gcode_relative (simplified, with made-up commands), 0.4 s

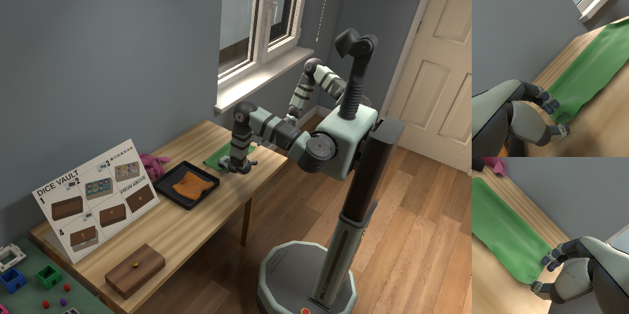R 499 -142 43, 25 21 -95, 96 10 27, 27, tips 13 20 104, 20 59 105, 5 59 105, -8 34 55. L 504 114 27, 29 -22 -93, -93 18 -33, 26, tips 13 -20 105, 20 -59 105, 5 -59 105, -8 -34 55. Base. Camera -263 1276 1194, 41 -67 -62, -82 -57 8

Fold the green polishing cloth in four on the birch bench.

T1 G91 G1 X-1.7 Y6.2 Z12.6 A-2.4 B2.3 C2.1 S26.7
T2 G91 G1 X-10.2 Y5.7 Z7.2 A2.0 B2.6 C-0.9 S26.8
